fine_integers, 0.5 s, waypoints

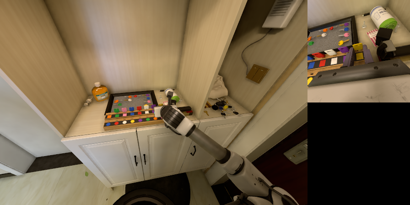R 698 -159 60, 86 -4 -50, -5 -100 0, 26. Base. Head -12 38. Camera 254 -18 457, 77 -17 -61, -21 -98 0
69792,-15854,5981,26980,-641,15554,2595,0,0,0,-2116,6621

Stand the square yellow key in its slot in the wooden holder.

69787,-15848,6008,27059,-654,15445,4095,3,-4,-2,-2128,6619
